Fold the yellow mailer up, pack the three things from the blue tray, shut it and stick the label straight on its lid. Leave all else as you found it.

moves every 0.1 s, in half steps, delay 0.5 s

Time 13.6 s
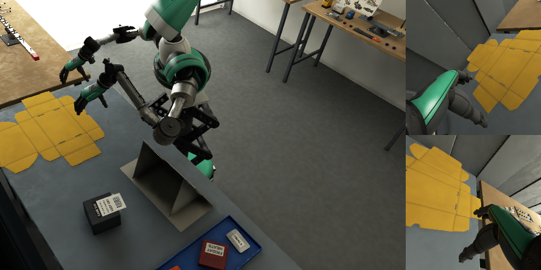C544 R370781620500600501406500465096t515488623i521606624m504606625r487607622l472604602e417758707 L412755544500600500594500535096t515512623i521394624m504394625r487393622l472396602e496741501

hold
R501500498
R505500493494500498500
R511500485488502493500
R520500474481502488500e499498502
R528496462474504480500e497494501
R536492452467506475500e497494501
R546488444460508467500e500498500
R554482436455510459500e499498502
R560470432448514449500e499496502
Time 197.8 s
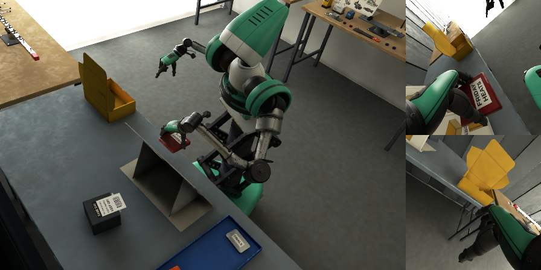C544 R480793670484598488421479442072t515488623i515605623m506543574r490541566l479539559e588774682 L504779532500600500569500428096t515510624i521395624m504397625r488396621l472402606e590766480

B511457502
B508467502
B506479502
hold
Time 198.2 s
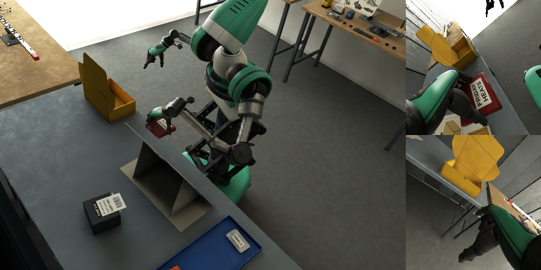C544 R461794691484598487422479441072t515488623i515605623m506543574r490541566l479539559e569774703 L486779552500600499570499428096t515510624i521395624m504397625r488396621l472402606e573766501

hold
hold
hold
hold
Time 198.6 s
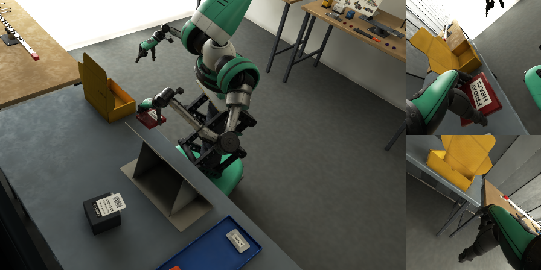C544 R449794703484598487422480441072t515488623i515605623m506543574r490541566l479539559e555774717 L475779564500600499570499429096t515510624i521395624m504397625r488396621l472402606e561766515

Lt500453501i499524504m501516500r500507502
hold
hold
hold
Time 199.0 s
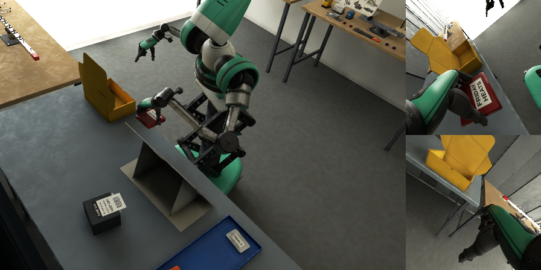C544 R449793702484598487422479441072t515488623i515605623m506543574r490541566l479539559e554774719 L475779564500600500570500429096t515510624i521395624m504397625r488396621l472402606e560766516

hold
hold
hold
hold
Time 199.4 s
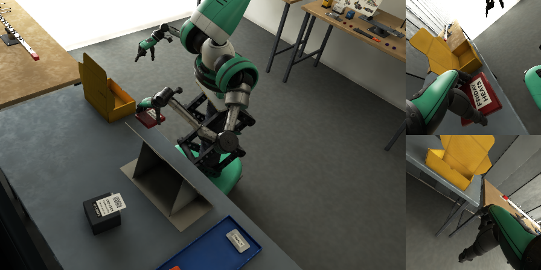C544 R449793703484598487422480441072t515488623i515605623m506543574r490541566l479539559e554774719 L474779564500600499570499429096t515510624i521395624m504397625r487396622l472402606e560766516

hold
hold
hold
hold
hold
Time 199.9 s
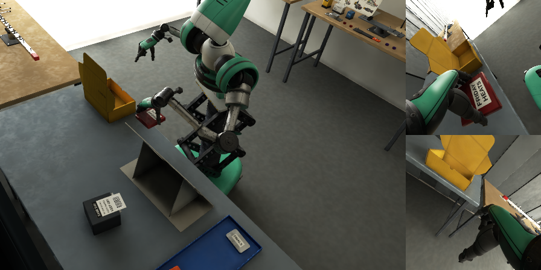C544 R449793703484598487422479441072t515488623i515605623m506543574r490541566l479539559e554774718 L475779564500600499570500429096t515510624i521396624m504397625r487396622l472402606e560766516

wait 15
L466498529
L433498558500502500500
L412498577500504500500
L412498577
L414498576
L415496574501502503500
L413496574
L413498575501502503500m500517501r501506501
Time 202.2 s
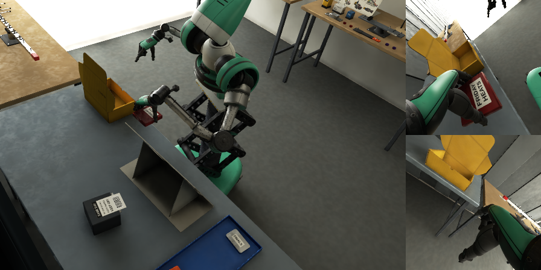C544 R449793703484598487422479441072t515488623i515605623m506543574r490541566l479539559e554774718 L468779570500600500570500429096t515510624i521396624m504397625r487396622l472402606e552767519

L414498578
L416498579499502502500
L416496577
L416498577e438450573
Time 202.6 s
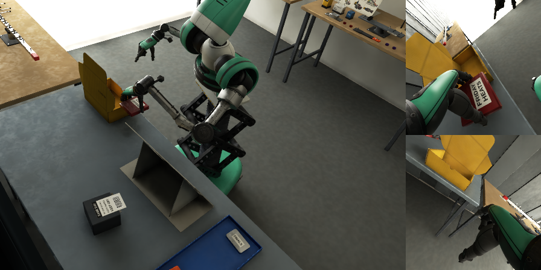C544 R449793703484598487422480441072t515488623i515605623m506543574r490541566l479539559e554774718 L451779585501600500569499427096t515510624i521396624m504397625r487396622l472402606e532766530

L419508576e445436566
L424524569e452430564
L444556550500498504500e472452549
L468586528e487482529
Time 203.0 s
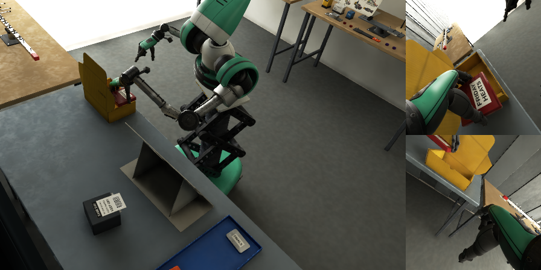C544 R449793703484598487422480441072t515488623i515605623m506543574r490541566l479539559e554774718 L431779603501600500567499426096t515510624i521395624m504396625r488396622l472402606e513759548

L487606510e498506514
L496604500e502512512
L499580497e500508509
L499548497e500502504
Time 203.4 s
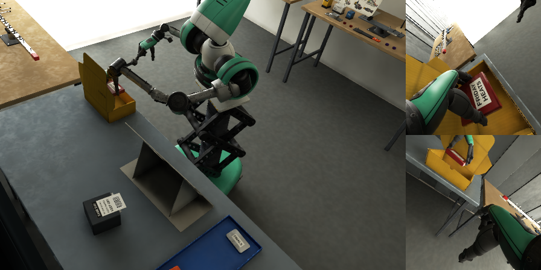C544 R449793703484598487422480441072t515488623i515605623m506543574r490541566l479539559e554775719 L417781616502600499567498426096t515509624i521395624m504396626r488396622l472402606e505749559

L500520500e499500502
L501512498
hold
hold
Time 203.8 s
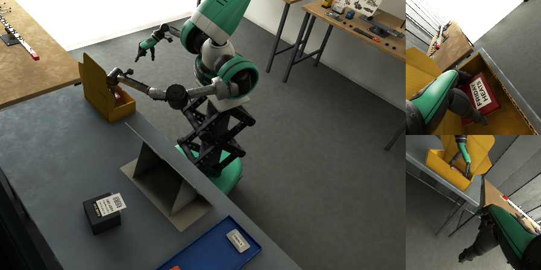C544 R449793703484598487422480441072t515488623i515605623m506543574r490541566l479539559e554774718 L413801620501600499567499426096t515509624i521395624m504396626r488396622l472402606e503747564

hold
hold
hold
hold
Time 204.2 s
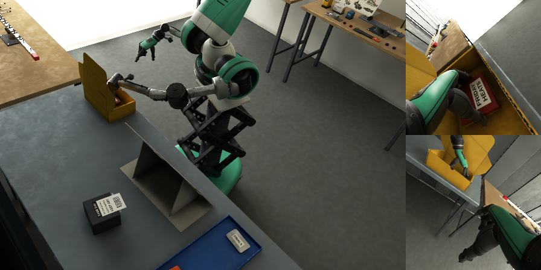C544 R449793703484598487422479441072t515488623i515605623m506543574r490541566l479539559e554774718 L413806620500600499567500426096t514510624i520396624m504397626r488396622l472402606e503747565

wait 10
Lt499469504i500515504m501511501r500504501
Lt500493502i500503501m500503500r500501500
Lt500501500i499500500m500499500r500499500l500499500
Lt500500499i500499500m500498500r500498500l500499499
L502512496t500500499m500497500r500497500l500498499
Lt500500499i500499499m500497499r500497499l500497498
Lt500502498i500494496m500494497r500494497l500494497
Lt500504497l500491495
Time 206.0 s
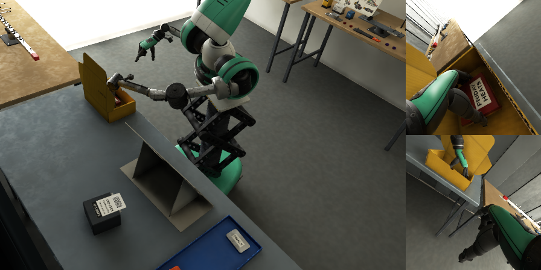C544 R449793703484598487422479441072t515488623i515605623m506543574r490541566l479539559e554774718 L413806620500600500567500426096t515512623i521394624m504397626r487396622l472402606e503747565

Lt501505496m500496498
Lt501507496i501500500l500496497
Lt500508495l500496497
Lt500503499
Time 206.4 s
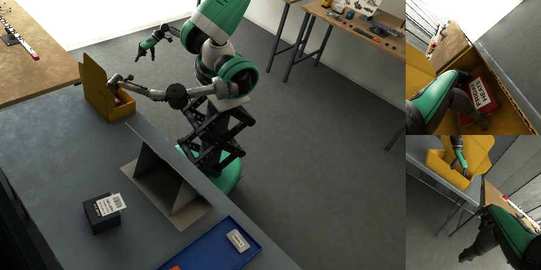C544 R449793703484598487422479441072t515488623i515605623m506543574r490541566l479539559e554774719 L413807620500600500567500426096t514516620i521392623m504394625r487393621l472402605e503747565

Lt500495503i500501501
Lt498492505
Lt501494503
Lt501497501
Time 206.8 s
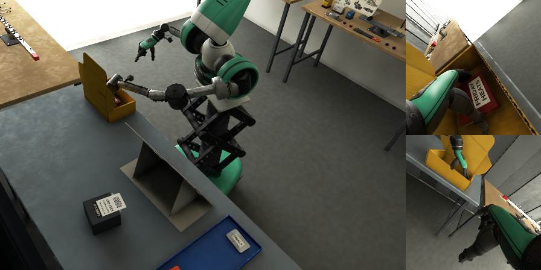C544 R449793703484598487422479441072t515488623i515605623m506543574r490541566l479539559e554774719 L413807620500600500567500426096t515522617i521387620m504388622r487388619l472393601e503748565

L500486500
L500446500
L500406500e491446470
L503388499e492434468
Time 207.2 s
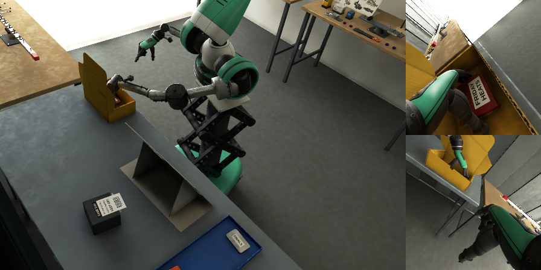C544 R449793703484598487422479441072t515488623i515605623m506543574r490541566l479539559e554774719 L413807620500600500567500426096t514520619i521388621m504388622r487388619l472390598e503748565

L511394490e500444461
L533412473503500499500e513462434
L544436460
L531466470
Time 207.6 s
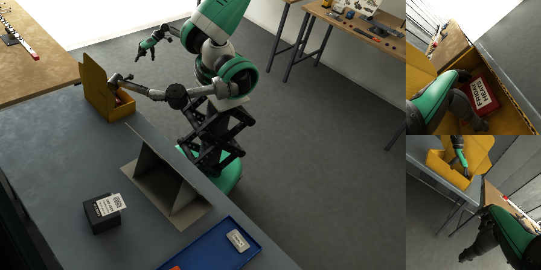C544 R449793703484598487422479441072t515488623i515605623m506543574r490541566l479539559e554774719 L413803620500600500567500426096t515518620i521389621m504388622r487388619l472390598e503746564

L514490489
L502500501
hold
hold
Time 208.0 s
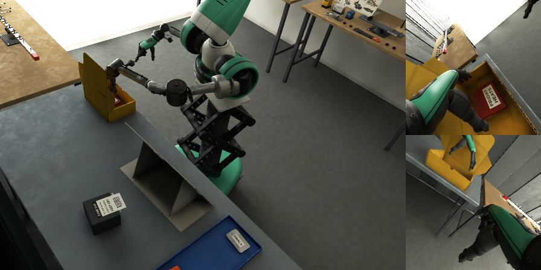C544 R449794703484598487422479441072t515488623i515605623m506543574r490541566l479539559e554774718 L416783618500600499567500426096t515518620i521389621m504388622r487388619l472390598e503735554

hold
hold
hold
hold
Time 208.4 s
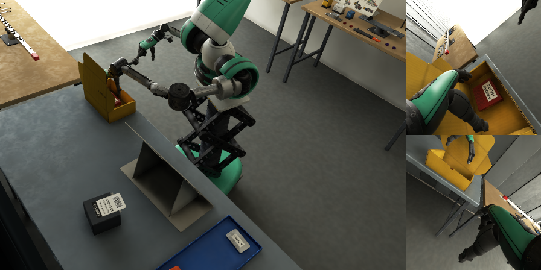C544 R449793703484598487422479441072t515488623i515605623m506543574r490541566l479539559e554774718 L420778614500600500568500426096t515518620i521389621m504388622r487388619l472390598e505733547

hold
hold
hold
Lt500499501i500501501r500502501
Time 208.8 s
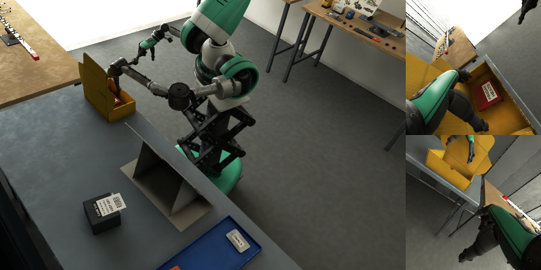C544 R449793703484598487422479441072t515488623i515605623m506543574r490541566l479539559e554774718 L420778614500600500568500426096t515518620i521389621m504388622r487388619l472390598e505733548

Lt500498502i501503502m501502501r500521501l501511506
Lt500496503i502505503m502504502r501559487l504543507
Lt500495502i502505502m502505502r502564461l507566485
Lm501504502r502543449l505554460
Lr502515466l503525457
Lr501502488l501504475
Lr500500498
Lr500500495
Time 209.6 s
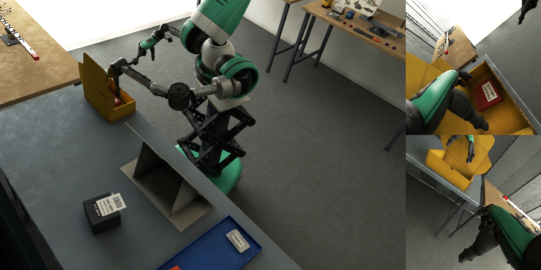C544 R449793703484598487422479441072t515488623i515605623m506543574r490541566l479539559e554774718 L420779614500600500568500426096t515516622i522391623m505390623r487417619l473407606e505733548

Lr500499496l500500499
Lr500500498
Lr500500499
hold
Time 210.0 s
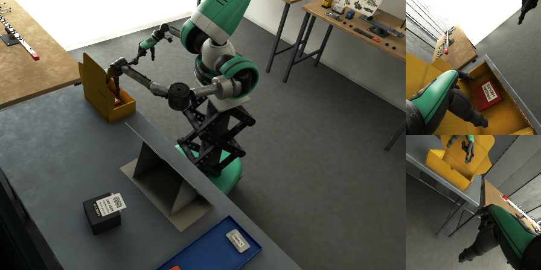C544 R449793703484598487422479441072t515488623i515605623m506543574r490541566l479539559e554774718 L420778614500600500568500426096t515512623i523398626m506394625r490460571l479461561e505733548

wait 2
L533498469t500489502i501502500m500504500
L567498437i501508500m500510500
L583498419t500491501i500508499m500512500
L586498422t500495500i500506499m500505500e569498406
L587500426t500496500i500500499m500505500
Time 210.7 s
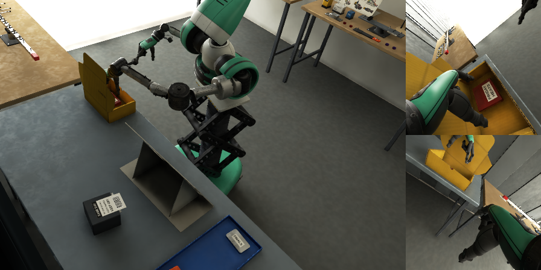C544 R449793703484598487422479441072t515488623i515605623m506543574r490541566l479539559e554774718 L420778614500600500568500426096t515512623i523398626m506394625r490460566l479461560e505733548

L586500428t500496500i500501500
L588500429t500488501i500506501m500507500r500500498l500499498
L588500429t500498500i500501500m500501500r500500499l500499500
L589500430t500503500r500500501e594494445
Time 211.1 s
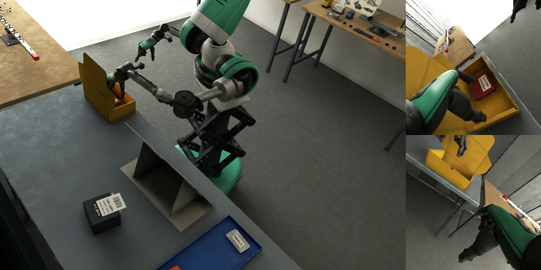C544 R449793703484598487422479441072t515488623i515605623m506543574r490541566l479539559e554774718 L430778604499600500568501426082t515502625i524407626m506403625r490460566l479461560e513734534

L589500430i500497499r500500501
L589498430
L583500434l501501500
L553500458
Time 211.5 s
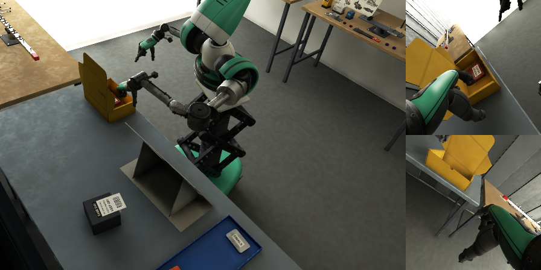C544 R449793703484598487422479441072t515488623i515605623m506543574r490541566l479539559e554774719 L447778589499600500568501426071t515495625i524410626m506409625r490460566l478461559e529734517

L521502483
hold
L498500499
hold
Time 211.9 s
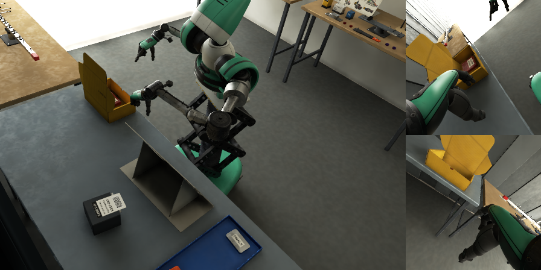C544 R449793703484598487422479441072t515488623i515605623m506543574r490541566l479539559e554774718 L465778574499600500568501426074t515498625i524409625m506408625r490460566l478460560e550734507

hold
hold
hold
Le499522502
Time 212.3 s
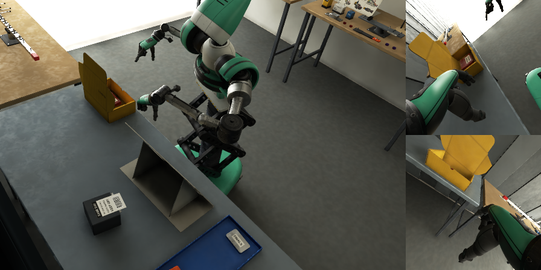C544 R449793703484598487422479441072t515488623i515605623m506543574r490541566l479539559e554774718 L471778569499600500568500426075t515498625i524408625m506408625r490460566l479461560e558733505

Le499546506
L502502501e497560512
L502500501498502499500e495562515
Le494566519
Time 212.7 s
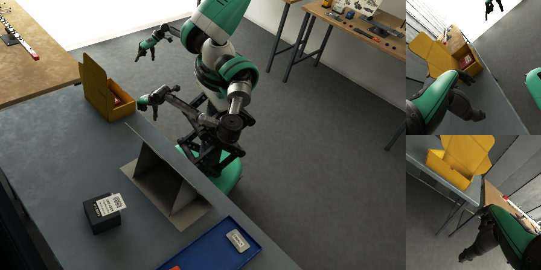C544 R449793703484598487422479441072t515488623i515605623m506543574r490541566l479539559e554774718 L472778569500600500568500426075t515498625i524408625m506408625r490460566l479461560e558733505

Le494568524
Le492568529
Le491570535
L501502503e488572543
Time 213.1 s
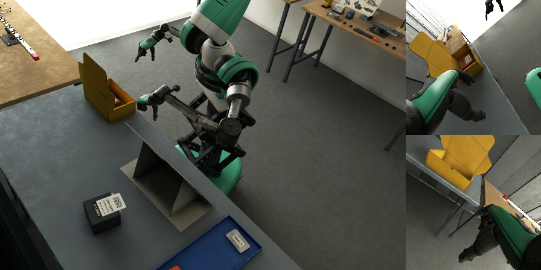C544 R449793703484598487422479441072t515488623i515605623m506543574r490541566l479539559e554775719 L471778569500600500568500426075t515498625i524408625m506408625r490460566l479461560e558741506

Le485574550
Le480572557
L499500502498502499500e477570564
Le479556558
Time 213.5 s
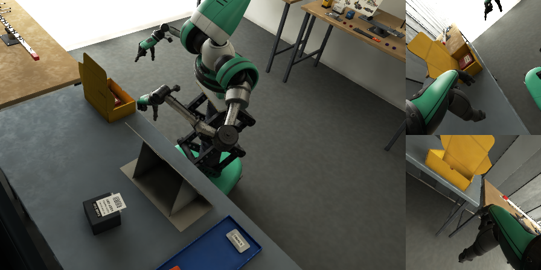C544 R449793703484598487422479441072t515488623i515605623m506543574r490541566l479539559e554775719 L471778569500600500567500426075t515498625i524408625m506408625r490460566l479461560e557754511

hold
hold
hold
hold
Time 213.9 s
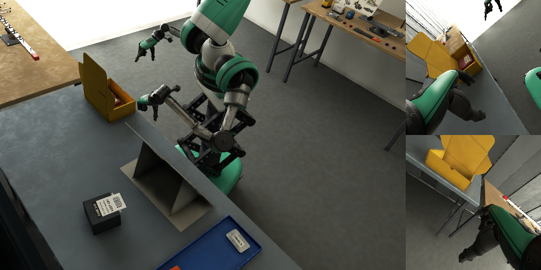C544 R449793703484598487422479441072t515488623i515605623m506543574r490541566l479539559e554774718 L472778569500600501568501426075t515498625i524408625m506408625r490460566l479461560e554769520

hold
hold
hold
B500503500
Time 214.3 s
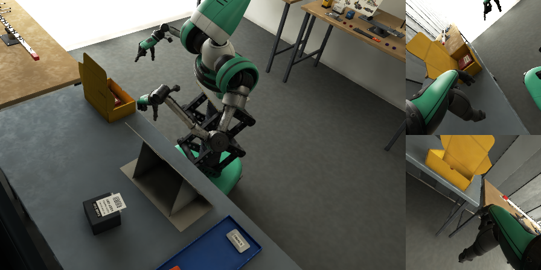C544 R449793703484598487422479441072t515488623i515605623m506543574r490541566l479539559e554774718 L472778569500600500567500426075t515498625i524408625m506408625r490460566l479461560e552777528

B498509500
B497518500
B495526500
B494535500
B492542499
B492548499
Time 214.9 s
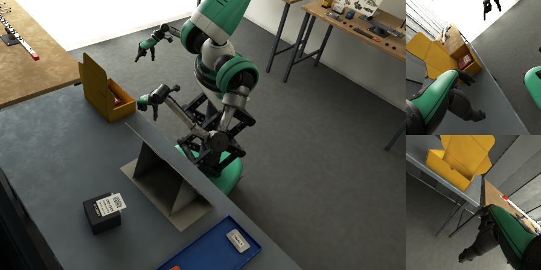C544 R449794702484598487422479441072t515488623i515605623m506543574r490541566l479539559e554774718 L472778569500600500567500426075t515498625i524408625m506408625r490460566l479461560e552776527

B491551500
B490555500
B490557499
B490558499
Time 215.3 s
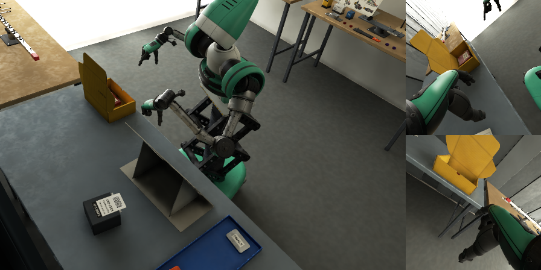C544 R458794691484598487422479441072t515488623i515605623m506543574r490541566l479539559e563774706 L480778557500600500567500426075t515498625i524408625m506408625r490460566l479461560e561776516

B490557500
B490555500
B491551500
B492545500
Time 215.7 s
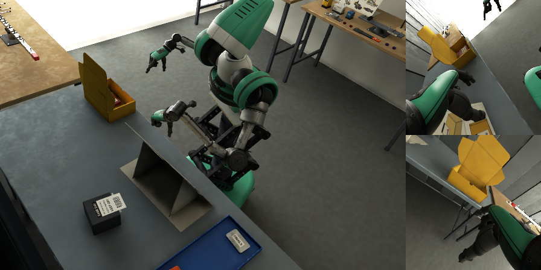C544 R470794676484598487422480441072t515488623i515605623m506543574r490541566l479539559e573774694 L492778542500600500567500426075t515498625i524408625m506408625r490460566l479461560e571776503

B493539500
B494531499
B495523499
B497515500
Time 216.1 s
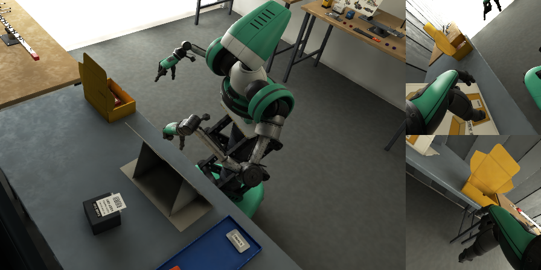C544 R486793655484598487422479441072t515488623i515605623m506543574r490541566l479539559e591774671 L508778521500600500567500426075t515498625i524408625m506408625r490460566l479461560e588776480

hold
hold
hold
hold
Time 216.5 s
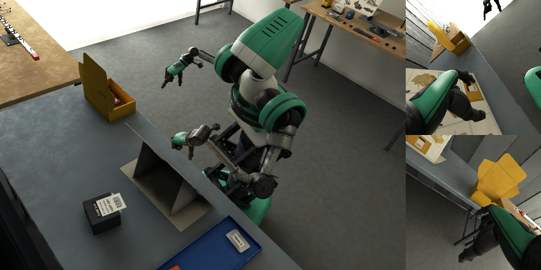C544 R494793644484598488422480441072t515488623i515605623m506543574r490541566l479539559e599774660 L516778510500600500567500426075t515498625i524408625m506408625r490460566l479461560e596776469

hold
hold
hold
hold
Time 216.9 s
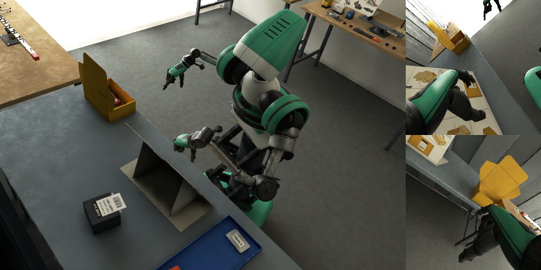C544 R495793643484598487422480441072t515488623i515605623m506543574r490541566l479539559e600774658 L517778509500600500567500426075t515498625i524408625m506408625r490460566l479461560e597776468

hold
hold
hold
L531500468500494500500
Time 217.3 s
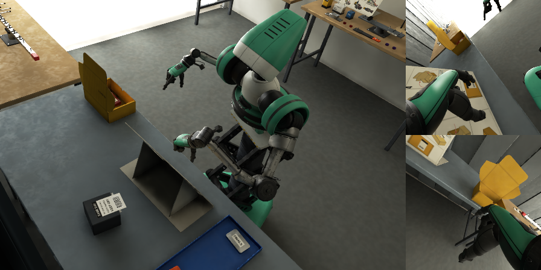C544 R495793643484598487422479441072t515488623i515605623m506543574r490541566l479539559e600774658 L517778509500600500567500426075t515498625i524408625m506408625r490460566l479461560e597776468

L564498438500488500500
L583498420500484500500
L583498420500484500500e607492479
L583500420500484500500e607488490
L580500421501486498500e603488499
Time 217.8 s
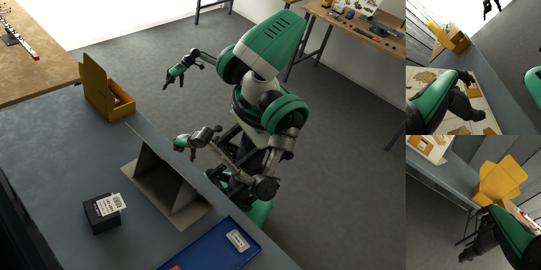C544 R495793643484598487422479441072t515488623i515605623m506543574r490541566l479539559e600774658 L517778509500600500567500426075t515498625i524408625m506408625r490460566l479461560e597776468

L580498421499486497500e597488507
L580498421499484497500e585494520
L580498421498484499500e576502531
L578498421500484500500e563508536
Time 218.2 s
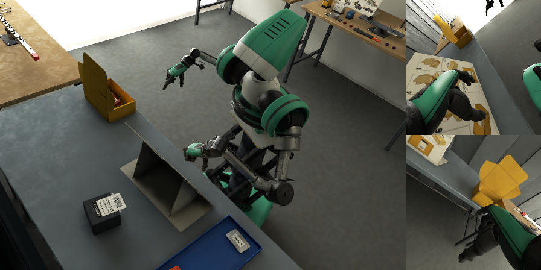C544 R495793643484598487422479441072t515488623i515605623m506543574r490541566l479539559e600774658 L532778495499600500574501433075t515498625i524408625m506408625r490460566l479461560e616775462

L578500421499486497500e551510538
L579500419499484497500e544506534
L576500415499482497500e551488522
L569500412501480498500e543484512
